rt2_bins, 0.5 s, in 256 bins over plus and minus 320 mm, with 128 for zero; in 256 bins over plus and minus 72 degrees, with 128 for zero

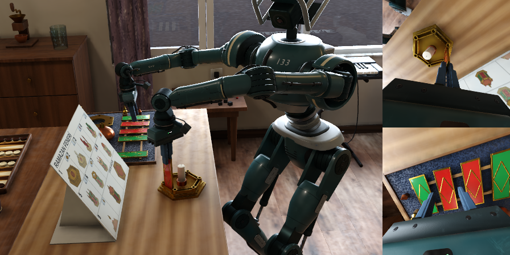R 398 -538 57, -12 7 -99, 55 84 -1, 56. L 556 -1 130, 0 1 -100, 99 11 0, 4. Base. Camera 1233 1194 880, -49 -76 -42, -83 56 -3

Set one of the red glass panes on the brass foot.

0 128 128 124 128 128 128 126 128 128 130 128 128 128 211 128 128 128
